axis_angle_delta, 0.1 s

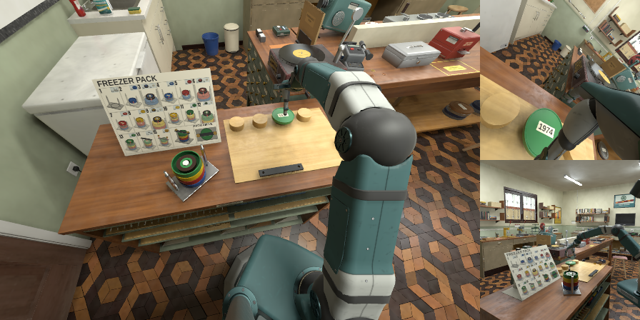R 652 355 934, -1 0 -100, 87 49 -1, 96, tips 15 -20 119, 21 111 122, 4 114 121. Base. Head 30 56. Camera 2 208 1421, 49 28 -83, 49 -87 0

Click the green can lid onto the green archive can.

position: 1.1 -0.9 -1.5; rotation: 0.20 -0.37 -0.91 1.0; thumb: 0.0 0.0 0.0; index: 0.0 0.4 -0.2; middle: 0.0 -0.1 0.0
base: 0.0 0.0 0.0
